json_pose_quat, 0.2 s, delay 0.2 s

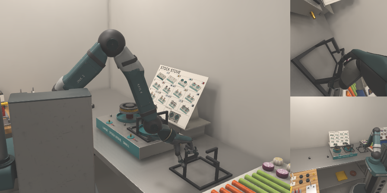R -29 -536 82, -35 -27 -90, 25 -95 19, 41, tips 15 9 124, 16 86 125, 6 44 65. Base. Camera -1014 14 695, 90 -32 -29, -33 -94 1
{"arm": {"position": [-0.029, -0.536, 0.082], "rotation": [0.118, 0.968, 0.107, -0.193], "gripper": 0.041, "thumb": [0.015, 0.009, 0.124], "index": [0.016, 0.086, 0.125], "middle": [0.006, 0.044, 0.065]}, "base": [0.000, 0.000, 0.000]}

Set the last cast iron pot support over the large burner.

{"arm": {"position": [-0.027, -0.536, 0.116], "rotation": [0.124, 0.968, 0.107, -0.192], "gripper": 0.027, "thumb": [0.018, 0.046, 0.116], "index": [0.018, 0.051, 0.120], "middle": [0.006, 0.045, 0.063]}}
